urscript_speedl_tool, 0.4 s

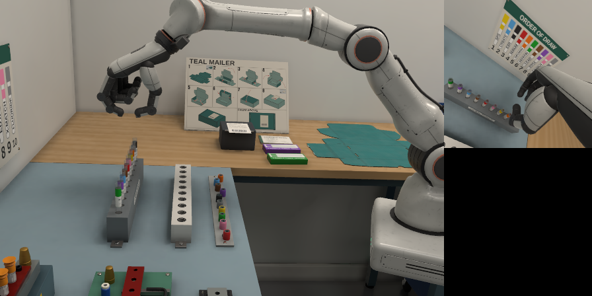R -211 299 1046, -4 100 1, -100 -4 -7, 11, tips 24 44 154, 25 90 157, 9 62 105, -14 57 94, -31 55 85. Camera 514, 2 33 94, 100 -6 0

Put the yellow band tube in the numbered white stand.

speedl(in_tool([0.000, -0.002, 0.087, 0.00, 0.00, 0.00]), a=5)
rq_move(235)
set_thumb([0.000, 0.000, 0.000])
set_index([0.000, 0.000, 0.000])
set_middle([0.000, 0.000, 0.000])
set_ring([0.000, 0.000, 0.000])
set_little([0.000, 0.000, 0.000])
